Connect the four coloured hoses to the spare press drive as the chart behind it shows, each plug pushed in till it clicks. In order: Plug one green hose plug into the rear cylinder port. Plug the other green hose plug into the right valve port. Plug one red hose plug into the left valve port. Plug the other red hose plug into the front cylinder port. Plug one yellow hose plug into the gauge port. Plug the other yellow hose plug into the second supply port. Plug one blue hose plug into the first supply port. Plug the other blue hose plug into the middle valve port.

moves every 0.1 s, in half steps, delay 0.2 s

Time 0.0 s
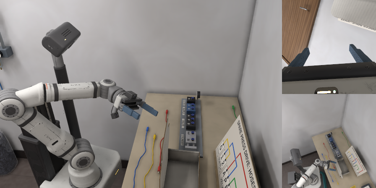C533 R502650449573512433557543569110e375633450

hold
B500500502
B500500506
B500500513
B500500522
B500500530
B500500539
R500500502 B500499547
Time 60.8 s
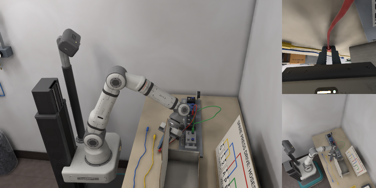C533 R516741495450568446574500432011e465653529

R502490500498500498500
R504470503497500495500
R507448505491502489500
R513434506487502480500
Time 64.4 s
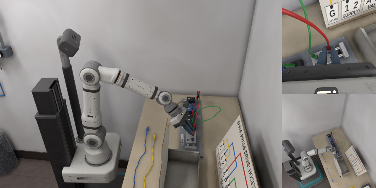C533 R557723504561573470456500410010e436645529

R498514500
R500514500
R500512500
hold
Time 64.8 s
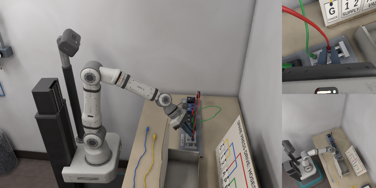C533 R557726504562573469456499410010e437645529

hold
R500516500
R500524500
R502528500501500504500
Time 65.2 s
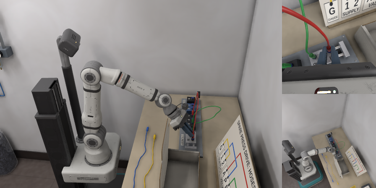C533 R557726504562572469456499410010e437645529

R502530500503500506500
R502536500505500509500
R502538500
R502534500
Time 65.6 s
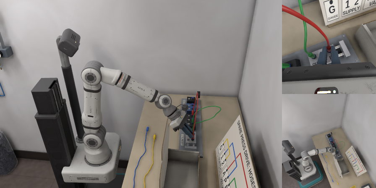C533 R557728504562572469456500410010e438645529

R502536500503500508500
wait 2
R500526500503500508500
R500514500501500506500
R500502500499500504500
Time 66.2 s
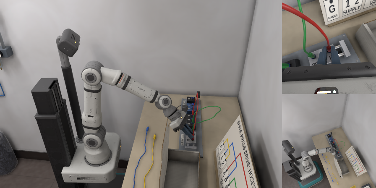C533 R557728504562572469456500410010e438645529

R500494500500500502500
R500492500500500500500
hold
hold
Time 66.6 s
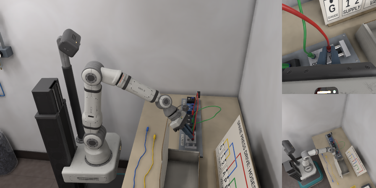C533 R557728504561573469456499410010e438645529

R500490500500500498512
hold
hold
hold
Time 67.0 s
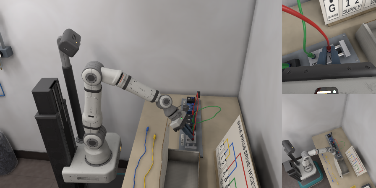C533 R557728504561574470456499410010e438645529

hold
hold
R487498508502500498500
R465490519509502495500
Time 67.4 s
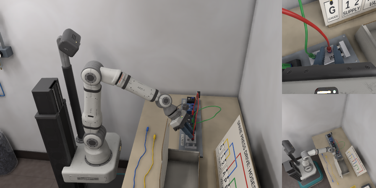C533 R557727504561573469456500410022e437645529

R456480530519506491500
R461476535530508488500
R475478535540512489500
R489480535548514490500
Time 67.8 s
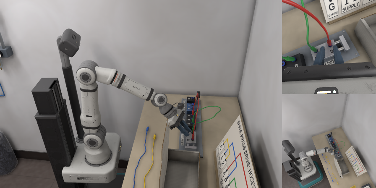C533 R551724509564572475454511412022e426644530

R497482534554514491505
R499482534555516495500
R495482534557516500500
R487484535558516506500
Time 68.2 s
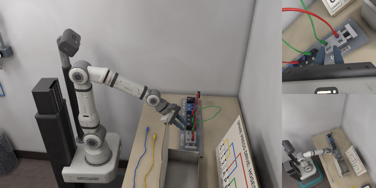C533 R548720516568573495447543427022e422644531

R474486531557514510500
R462488527557514514500
R451492522556514518500
R441496518553514523500
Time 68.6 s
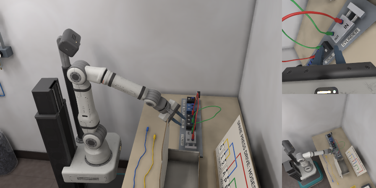C533 R544716523565574518438565456027e419645531

R429498515551514529500
R420500509548512533500
R415504499545512536500
R419510489541514540500
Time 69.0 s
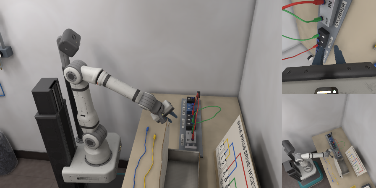C533 R531715527554574540423563489027e415645534

R429518476539514542500
R438522465536514543500
R452528455532512545500
R462530450527510542500
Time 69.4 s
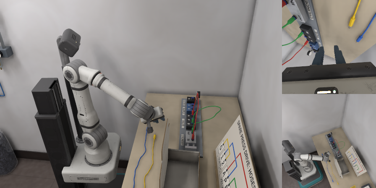C533 R514717523539571558409538514027e418645535

R473530448519510537500
R482526451516508532500
R489520464511506522500
hold
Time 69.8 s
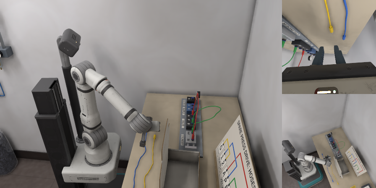C533 R507723513524569569404508526027e430645526

R496502497500500502500
R500500500
hold
hold
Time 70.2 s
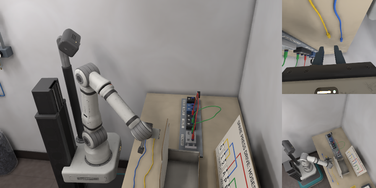C533 R506725510520568571404500528027e432645524

R506518517
R510536532498500502500
R511546540498498502500
R509546538
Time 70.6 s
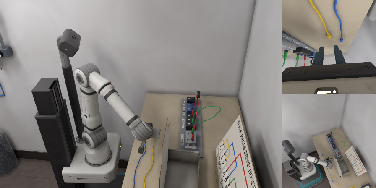C533 R507728512520568571404500528027e432645524

R508542529
R505538521
R504530513
R503520510
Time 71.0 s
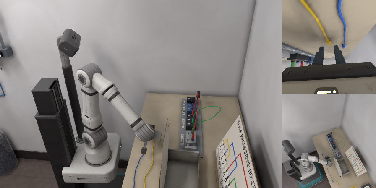C533 R509737519519568570404500527027e435645523

R501510504
hold
hold
R500502500500500500473
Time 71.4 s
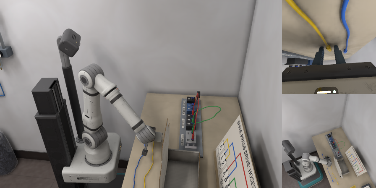C533 R509741521520568570404500527027e436645522

hold
hold
hold
hold
hold
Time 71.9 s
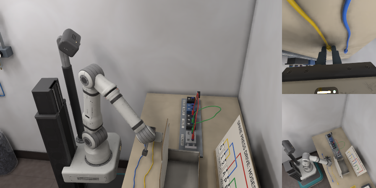C533 R510741521520568570404500527012e436645522

R498490500498500500500
R499472496497498495500
R502450500495496489500
R507438509494492481500
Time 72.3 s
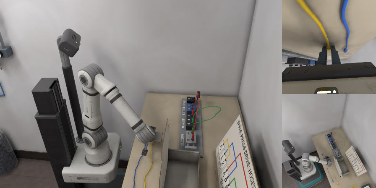C533 R509738520520569570404502527011e434645523

R516440532490488472500
R528456562484486466500
R538470588479484461500
R543478601473480458500
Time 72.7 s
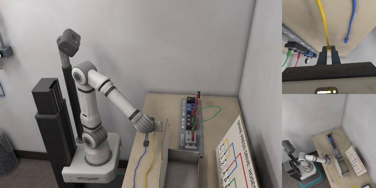C533 R513727527528570566404522518011e424644530

R546482607472478456500
R548484609469478457500
R548484605467480459500
R549484602465478461500
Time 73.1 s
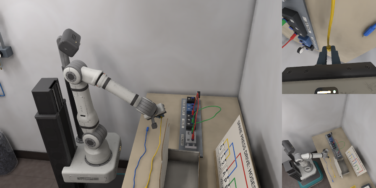C533 R522723550540572556414551496011e414645532

R550486594463478463500
R553486586460478466500
R554488578458478468500
R557488570456478470500
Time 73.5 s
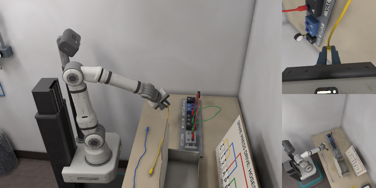C533 R533720570552574543433567467011e416645528

R556490564455480472500
R557490558455480476500
R555492552452478479500
R557494544450480481500
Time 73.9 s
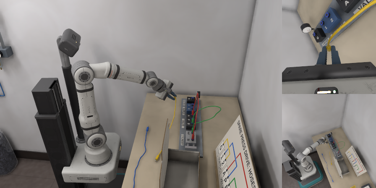C533 R544718583561574527454562436011e428644531

R555494538450480485500
R556494534447480489500
R552496531448482493500
R548496531454484496500
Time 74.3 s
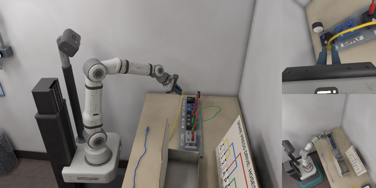C533 R556716592567574509471537412011e441646540

R545500524462486499500
R546510514468488500500
R544520506474490500500
R538524499484494502500
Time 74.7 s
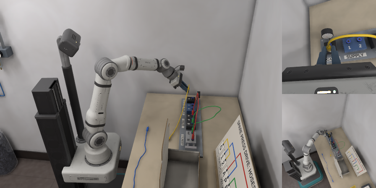C533 R566717597568573494481509402011e453650549

R525518495492498501500
R510508497
hold
hold
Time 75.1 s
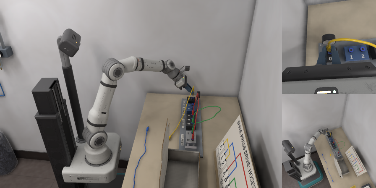C533 R572721597567573490484501401011e459653553

hold
hold
hold
R498506498498500502500
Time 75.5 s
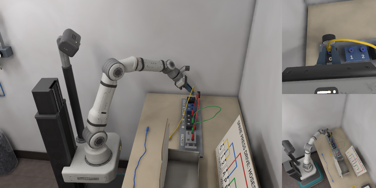C533 R572720597567573490484501401011e459653553

R498512498496500501500
R498516500496500501500
R498516500
R498514500
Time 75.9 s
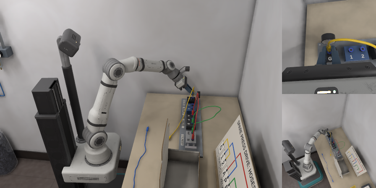C533 R572723597567574488484499401011e459653553

R498514498
R500512500
R500512500
hold
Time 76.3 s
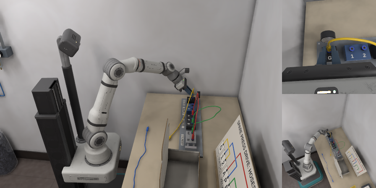C533 R572725597567573488484499401011e459653554

hold
R500516500499500504500
R500522498
R500526498499500506500
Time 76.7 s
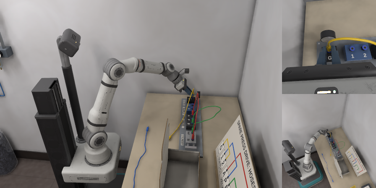C533 R572726597567573488484498401011e460654554

R500532498501500508500
R502538498
R502540498499500510500
R502538498
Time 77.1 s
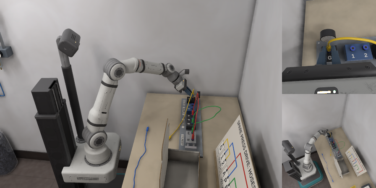C533 R572727597567573489484499401011e460654554

hold
R502538498
R502536498
R500526498499500508500
R500514500499500506500
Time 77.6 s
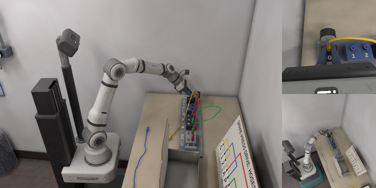C533 R572727597567573489485499401011e461654554

R500504500499500504500
R500496500500500502500
R500492500
hold
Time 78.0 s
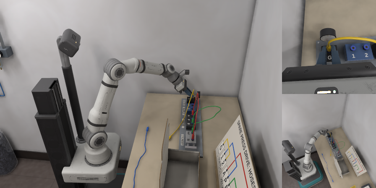C533 R572727597567574488485498401011e460654554

hold
R498492500498500498511
hold
R498492500500500498500
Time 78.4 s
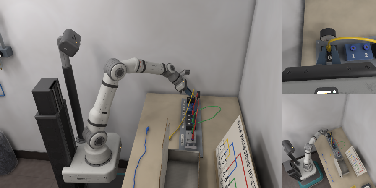C533 R572727597566574488485498401011e460654554

hold
hold
R498500500
R488500500496500501500
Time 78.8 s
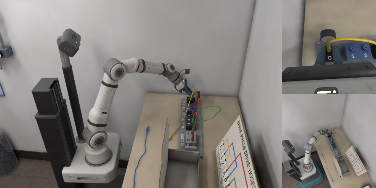C533 R572726597567574488485498401022e460654554

R461490503490498503500
R442482498481496504500
R434480483471494508500
R436480463460492513500
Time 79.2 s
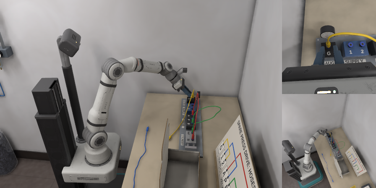C533 R565724597566574484486491401022e456652553

R441482447453490518500
R446484436450490524505
R446484434450490529500
R447484432453490536500
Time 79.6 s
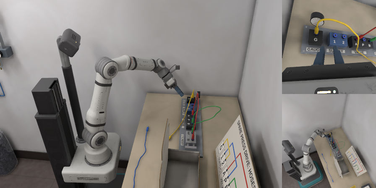C533 R552720587559573465496459409026e450650550

R449486432456490540500
R455492431460490543500
R463496430464490545500
R469500429467490550500
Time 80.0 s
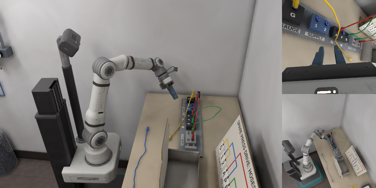C533 R541717573542572445518434427027e447649548

R473502430473492553500
R479506431477492553500
R483508431482492556500
R487508432488492557500
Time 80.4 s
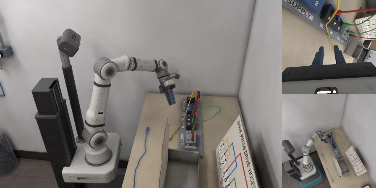C533 R535717558519571433549433444027e450649547

R489510432492492557500
R493514432498490556500
R497514433503492555500
R498514437507492553500
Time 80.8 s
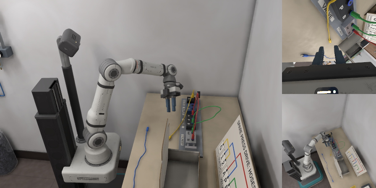C533 R533720543494570429576457451027e457651546

R501514446510494548500
R500512454511494540500
R501510460512496532500
R500506474509498521500
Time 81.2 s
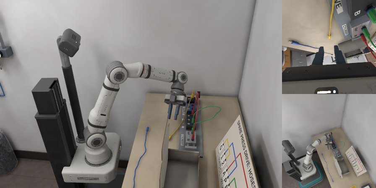C533 R533723531472569433588490453027e465654543

R500502488
hold
hold
hold
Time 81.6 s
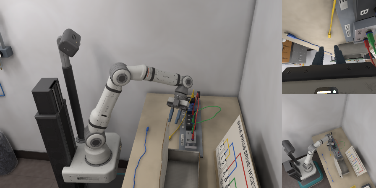C533 R533724528466569435589500454027e468655542

R492520485500496500500
R486540468500494500500
R481550459
R483550461498496500500
R484546470
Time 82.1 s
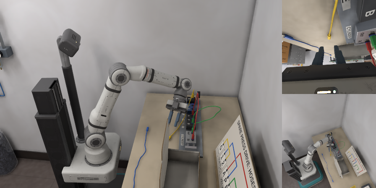C533 R531729523468568435590500456027e467654540

R489540478500498500500
R494532487
R495524491
R497512495
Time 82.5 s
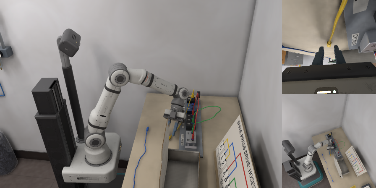C533 R529739517469568433591500458027e467654539

hold
hold
R500502498500500500473
hold
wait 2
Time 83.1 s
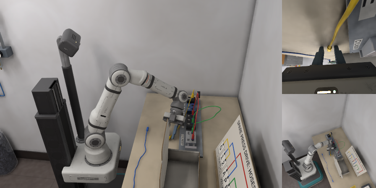C533 R528741517469568433591500458026e468654539

hold
hold
R500492500500500498500
R502472502499500494500
